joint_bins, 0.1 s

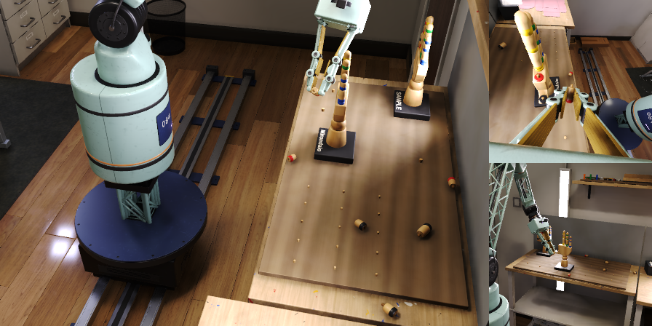R joints -7 29 117 -40 60 -39, 617 -115 156, -19 -59 -79, -96 26 4, 17. Torso joints 12. Base. Camera 690 -1370 917, -16 75 -64, 98 21 0

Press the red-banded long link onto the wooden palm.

121 134 127 113 147 138 0 128 128 128 128
